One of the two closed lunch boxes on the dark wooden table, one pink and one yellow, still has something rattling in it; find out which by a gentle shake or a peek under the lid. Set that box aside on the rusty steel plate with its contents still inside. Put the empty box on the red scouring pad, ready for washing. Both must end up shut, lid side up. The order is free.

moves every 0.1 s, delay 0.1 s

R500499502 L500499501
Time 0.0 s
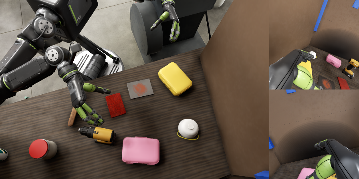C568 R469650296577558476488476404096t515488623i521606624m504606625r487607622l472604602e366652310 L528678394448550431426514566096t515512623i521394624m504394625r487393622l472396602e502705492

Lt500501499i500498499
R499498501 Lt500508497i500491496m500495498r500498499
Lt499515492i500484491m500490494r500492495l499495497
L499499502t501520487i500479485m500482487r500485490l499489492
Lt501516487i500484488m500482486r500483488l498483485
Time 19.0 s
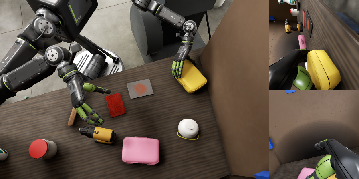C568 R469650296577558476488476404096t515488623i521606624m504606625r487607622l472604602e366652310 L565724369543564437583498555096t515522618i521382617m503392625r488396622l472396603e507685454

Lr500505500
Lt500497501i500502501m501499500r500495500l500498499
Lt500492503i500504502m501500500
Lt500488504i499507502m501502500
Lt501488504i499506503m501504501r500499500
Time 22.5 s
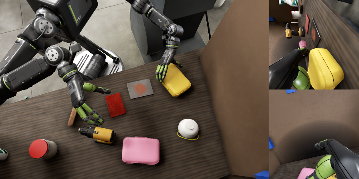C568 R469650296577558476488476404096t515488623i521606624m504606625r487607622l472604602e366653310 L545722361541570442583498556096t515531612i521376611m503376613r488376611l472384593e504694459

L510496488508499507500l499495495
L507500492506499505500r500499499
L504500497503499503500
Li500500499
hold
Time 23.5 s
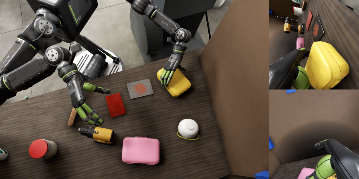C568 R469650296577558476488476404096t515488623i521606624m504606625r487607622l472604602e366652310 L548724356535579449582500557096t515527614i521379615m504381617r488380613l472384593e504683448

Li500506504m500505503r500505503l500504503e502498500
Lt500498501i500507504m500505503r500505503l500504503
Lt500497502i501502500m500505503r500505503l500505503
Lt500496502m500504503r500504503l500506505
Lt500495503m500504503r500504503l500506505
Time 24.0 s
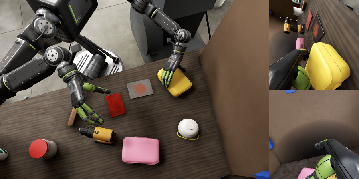C568 R469650296577558476488476404096t515488623i521606624m504606625r487607622l472604602e366652310 L548724357535579449582500557096t516522617i521384618m504388622r488388619l472391599e505683448

Lt500496502i500498499m500505502r500505503
L499499501t500496502i500497499m500506502r500506502l500505503
Lt500497502m500506502r500506501
Lt500497502r500505500
Lt500496503m501505501r500505500
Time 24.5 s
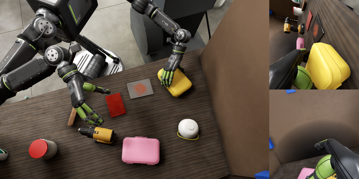C568 R469650296577558476488476404096t515488623i521606624m504606625r487607622l472604602e366652310 L548724357535579449582500557096t515518620i521381616m503393625r488396621l472398604e505683448

Lt500501500r499500500
Lt500497501i500502501m501501500r500496500l500497498
Lt501485504i500507503m501503501
Lt501475505i499511504m501507501r500498500
Lt501470505i499513505m501511502r500503501
Lm501513502
Lt501475504i500513505
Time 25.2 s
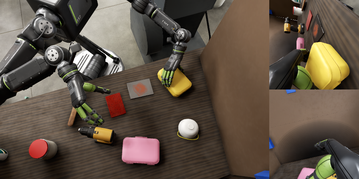C568 R469650296577558476488476404096t515488623i521606624m504606625r487607622l472604602e366652310 L549724357535579449582500557096t515512622i521384618m503392625r487394622l472395602e505683448

Lm500514501
hold
L499500500i500514504
L499498500
L499495500
L499490501
L499486501e505493504
L499484501
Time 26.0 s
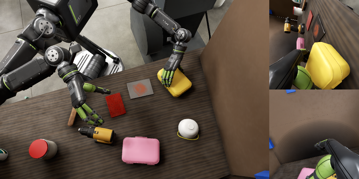C568 R469650296577559476488476404096t515488623i521606624m504606625r487607622l472604602e366652310 L548721357535579450582500557096t516511623i521385618m503392625r487394622l472395602e506681449

L499483501
L499485502t498476503
L500489502
L500493501
hold
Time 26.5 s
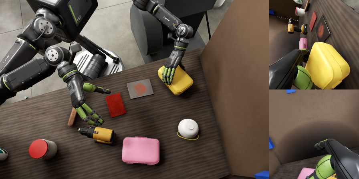C568 R469650296577558476488476404096t515488623i521606624m504606625r487607622l472604602e366652310 L549715357535579449582500557096t516511623i521385618m503391625r487394622l472395602e507679450

Lt497477503i501514505m500516502r500503501
hold
L498498501
L492493501t497477503i501514505m500521500r500504501l500501501
L484487500t498472504i501514505m500522500l501504503
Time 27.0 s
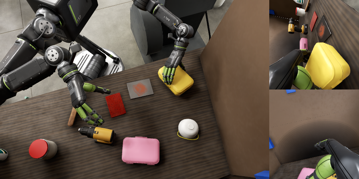C568 R469650296577558476488476404096t515488623i521606624m504606625r487607622l472604602e366652310 L548715356535579449582500557096t515510623i521390620m504392625r487395622l472395602e507679451

L474481499
L466478498
L458479497i501511504
L452481495
L449486495499500500500
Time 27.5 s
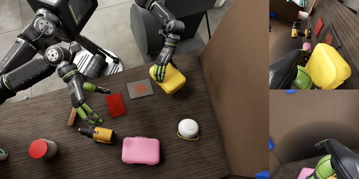C568 R469650296577558476488476404096t515488623i521606624m504606625r487607622l472604602e366652310 L528704354536579450582500557096t515511623i521391622m504393625r487396622l472399604e509682458

L449490496497500499500
L456494498493501496500
L465495499489501492500
L478497500486500491500i500510503r501503501
L490499502485500490500
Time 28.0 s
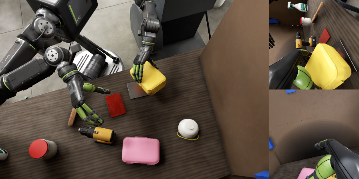C568 R469650296577558476488476404096t515488623i521606624m504606625r487607622l472604602e366652310 L508701352542569441582499557096t515511623i522391622m504393625r487396622l472399604e508690464

L497501503485501490500
L499501502485501490500
L499500502486500490500
L498500503489500492500
L496502506493500495500
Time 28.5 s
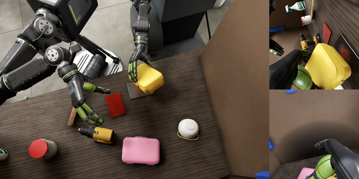C568 R469650296577558476488476404096t515488623i521606624m504606625r487607622l472604602e366652310 L506701352552542426582500557096t515511623i521390622m504393625r488396623l472399604e504700472

L496503507
L502497498
L508490489i500509503m500521501
L504493494
L497501505501500501500
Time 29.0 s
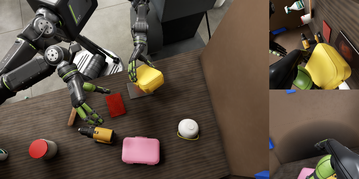C568 R469650296577558476488476404096t515488623i521606624m504606625r487607622l472604602e366652310 L507700350553537424582500557096t515511623i521390621m504393625r488396623l472399604e504700471

L496502507506500504500
L499498503511500508500t499472505i500508503m500522501r500503501
L500495500513500510500
L500496499514500510500
L500496499514500509500
